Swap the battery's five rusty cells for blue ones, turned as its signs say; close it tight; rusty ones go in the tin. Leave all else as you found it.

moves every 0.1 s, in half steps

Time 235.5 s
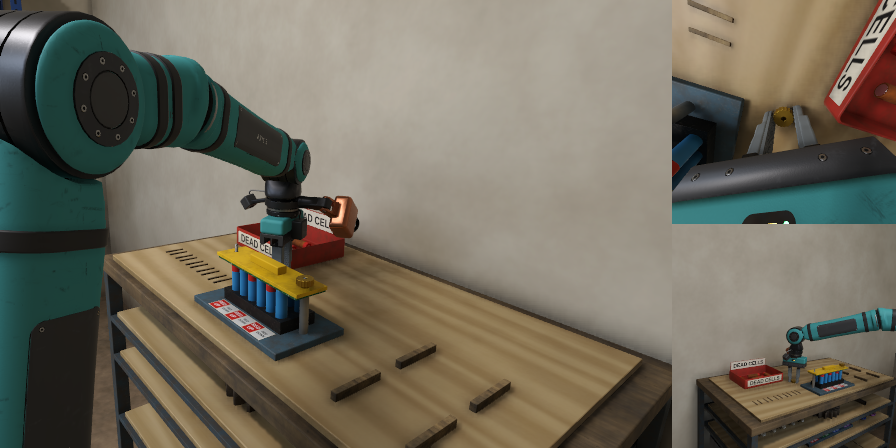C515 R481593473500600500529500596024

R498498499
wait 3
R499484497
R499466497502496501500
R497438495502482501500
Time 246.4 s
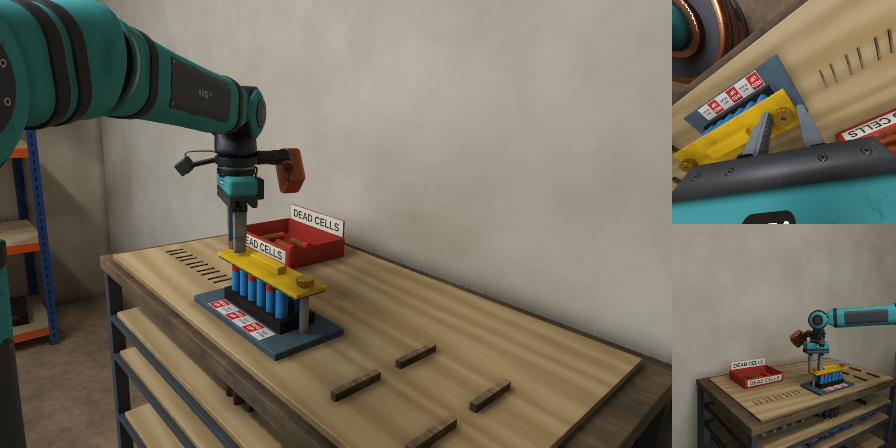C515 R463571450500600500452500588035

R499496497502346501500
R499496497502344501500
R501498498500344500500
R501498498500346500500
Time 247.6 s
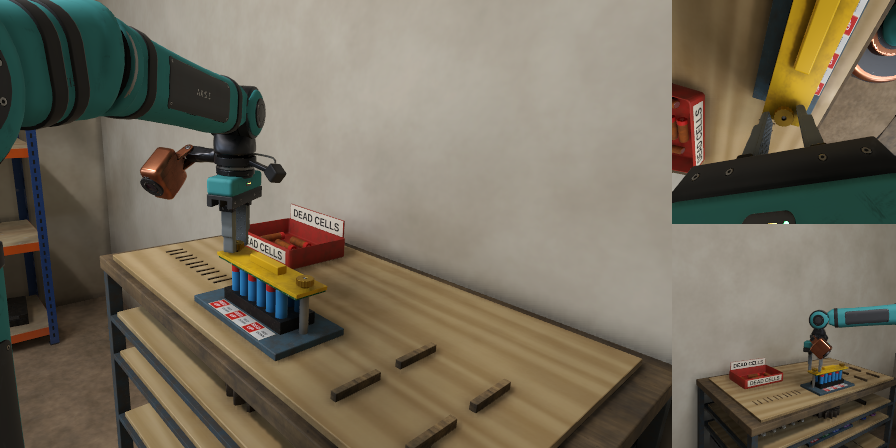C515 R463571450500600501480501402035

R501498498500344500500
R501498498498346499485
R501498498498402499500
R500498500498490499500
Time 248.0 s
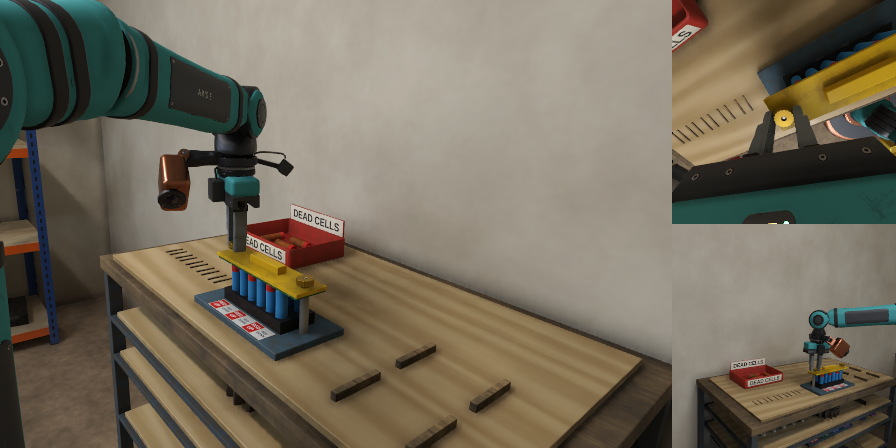C515 R463571450500600500548501412026

R500498500500572500500
R500498500500624500492
R500498500500646500500
R500498500500652500500
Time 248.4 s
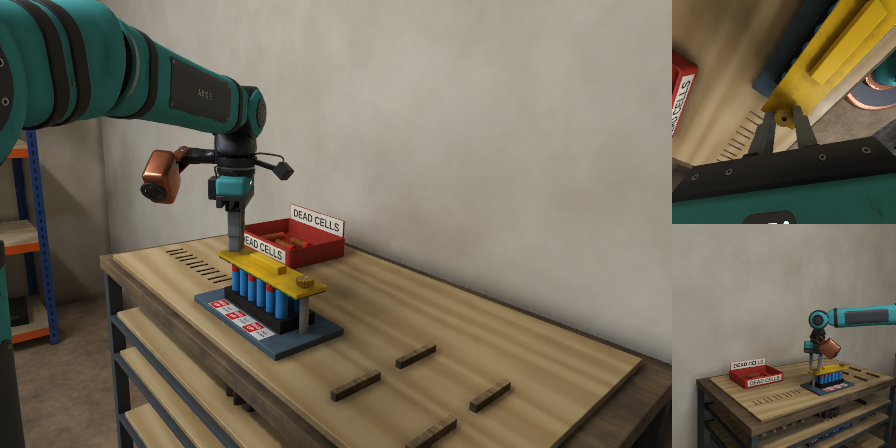C515 R463571450500600500492500400026

R500498500500654500500
R498498499500656500500
R498498499500656500500
R498498499500658500500
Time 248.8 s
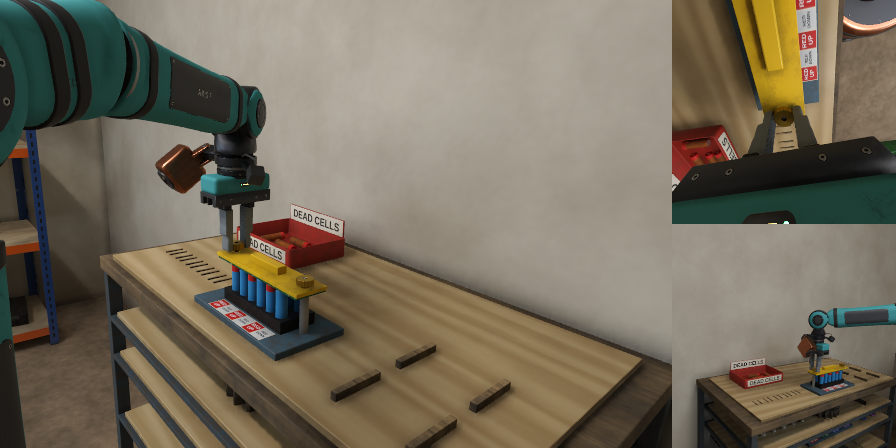C515 R463571450500600500422500437026

R498498499500658500500
R501498498502658501500
R501498498502656501500
R500498500502656501500
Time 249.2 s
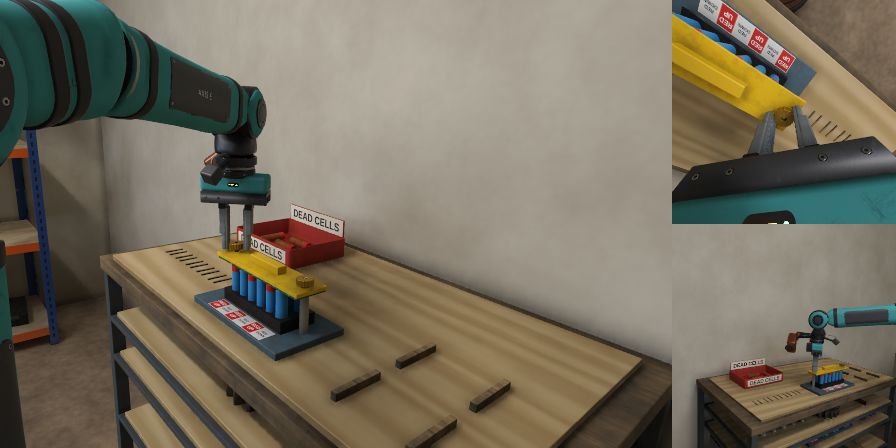C515 R463571450500600500401500514026

R498498499500656500500
R498498499500654500500
R498498499500654500500
R498498499500654500500
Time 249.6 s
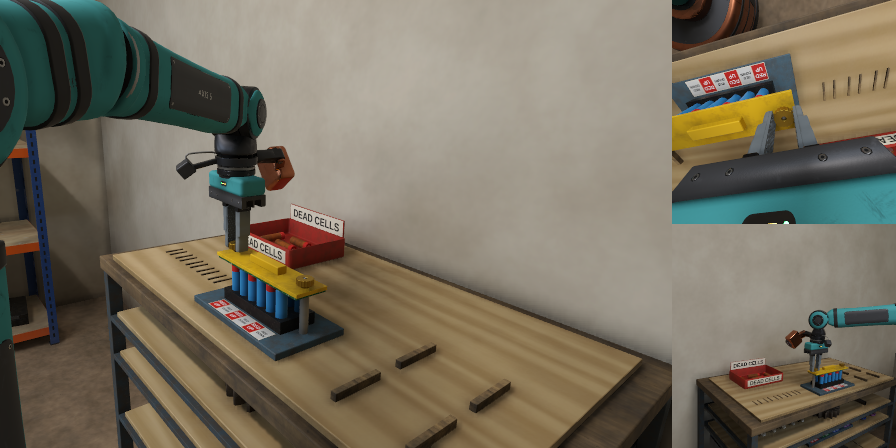C515 R463571450500600500442500582026

R498498499500654500500
R498498499500654500500
R498498499500654500500
R498498499500656500500
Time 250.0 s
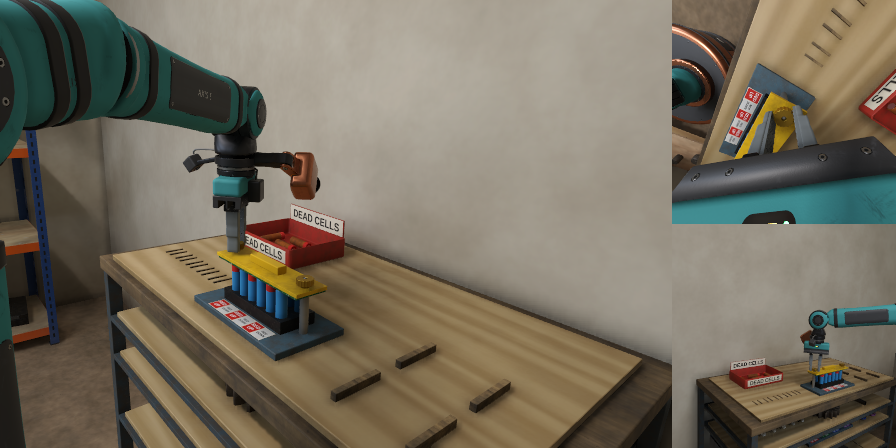C515 R463571450500600500520500598026

R498498499500656500500
R498498499500656500500
R498498499500654500500
R498498499500654500500
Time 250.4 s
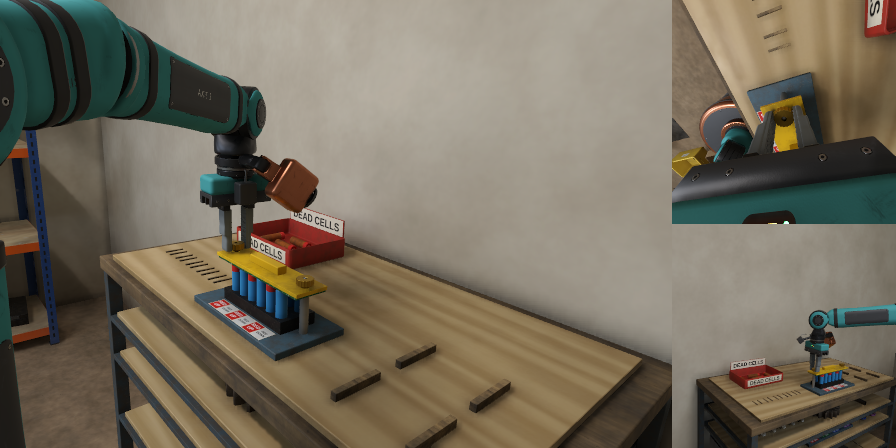C515 R463571450500600500585500553026

R498498499500640500500
R498498499500600500500
hold
R498498499500524500500
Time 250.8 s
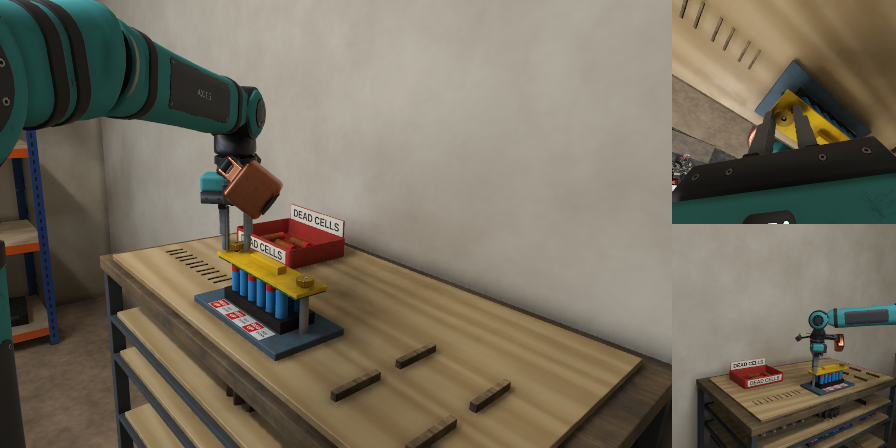C515 R463571450500600500600500503026

hold
hold
hold
hold
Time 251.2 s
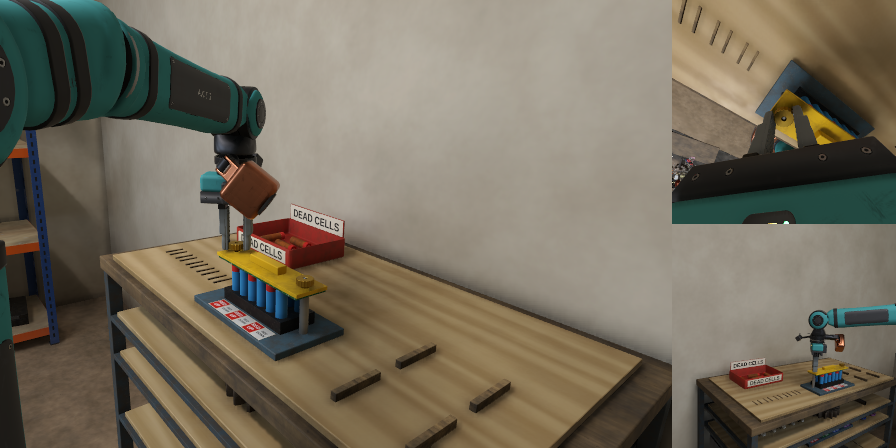C515 R463571450500600500600500500026

R498498499502454501510
R498498499502408501509
R500498500500370500500
R501496498500354500500
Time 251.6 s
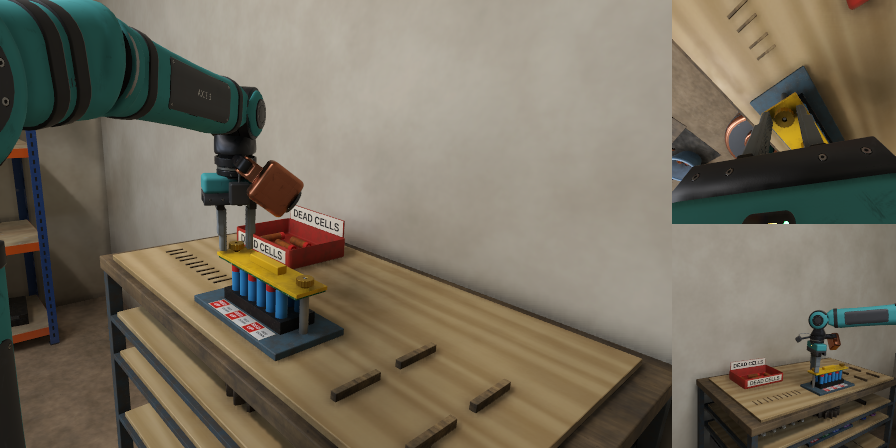C515 R463571450500600500590500543035

R501496498500348500500
R499498497500346500500
R499498497503346499500
R499498497503346499500
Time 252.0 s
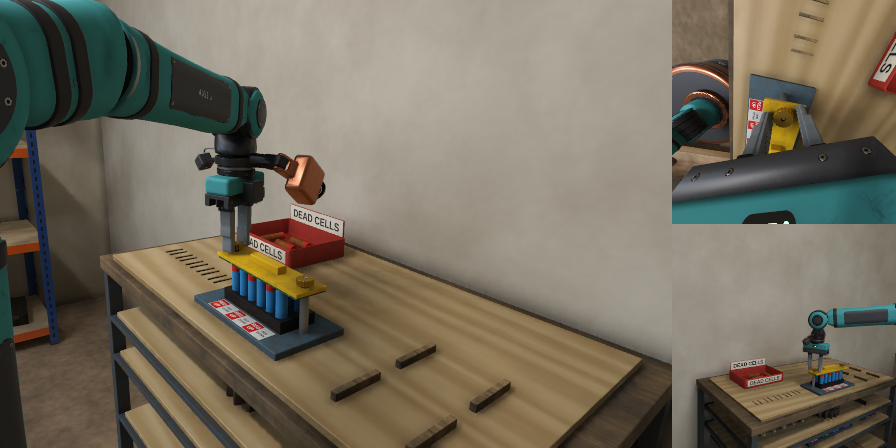C515 R463571451500600500531500595035

R501498498503346499500
R501498498500344500500
R501498498500344500500
R501498498500346500500
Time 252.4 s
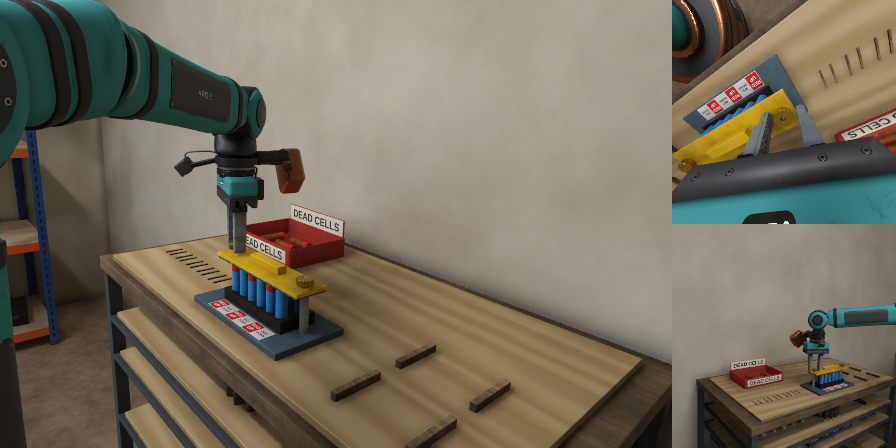C515 R463571451500600500452500588035

R499498497502346501500
R499498497502346501500
R499498497502346501500
R501496498500346500500
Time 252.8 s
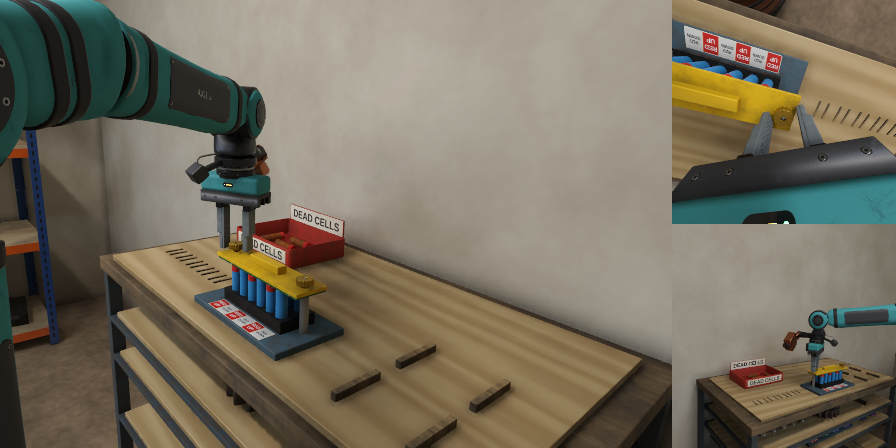C515 R463571450500600500403500525035

R501496498500346500500
R501498498500346500500
R501498498500346500500
R501498498500344500500
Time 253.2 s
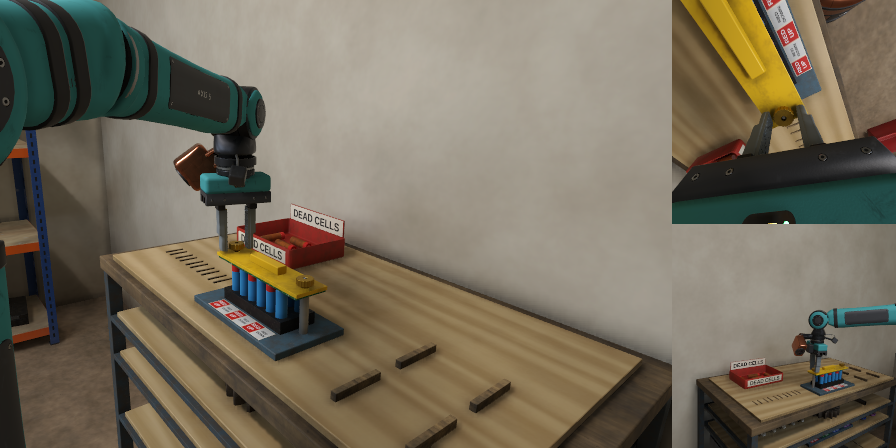C515 R463571450500600500415500447035

R501498498500344500500
R499498497500346500500
R499498497500346500500
R499498497500346500500
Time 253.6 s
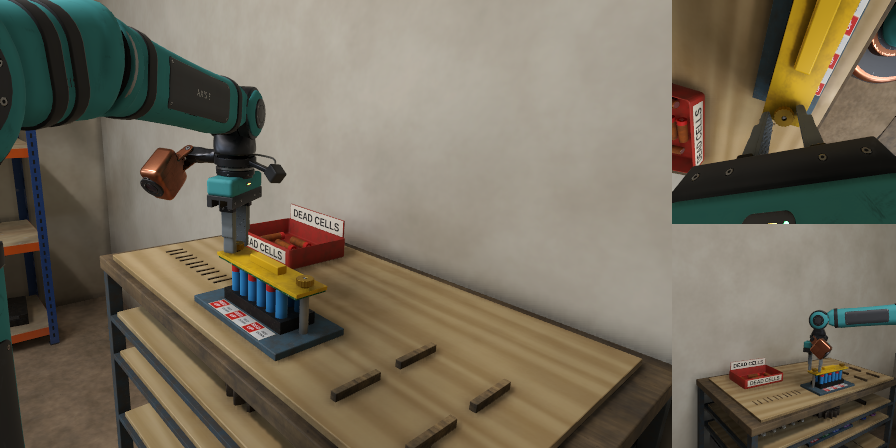C515 R463571450500600501480501402035

R501498498500346500500
R501498498498346499485
R501498498498402499500
R501498498498490499500
